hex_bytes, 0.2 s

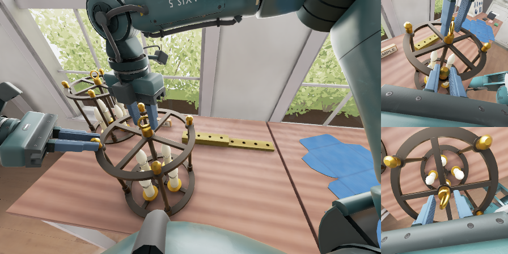R -114 222 276, 0 100 0, 94 0 -35, 39. L -230 244 227, 80 50 34, 39 1 -92, 20. Base. Camera 517, 0 66 75, 100 0 0

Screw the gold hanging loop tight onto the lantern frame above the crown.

7F57F67FD8037FD2F5933800800800800800800DA7800800800
